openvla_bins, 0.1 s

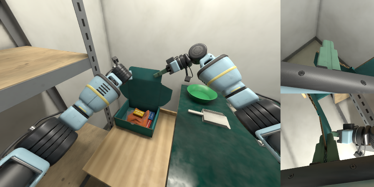R 86 -98 547, -81 36 47, -36 34 -87, 3. L -120 -100 641, -19 -9 98, 97 -14 18, 0. Base. Head -8 36. Camera 525, 0 -81 -59

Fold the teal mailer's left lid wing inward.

128 128 128 128 128 128 7 127 130 126 128 128 128 0 128 128 128 128 128
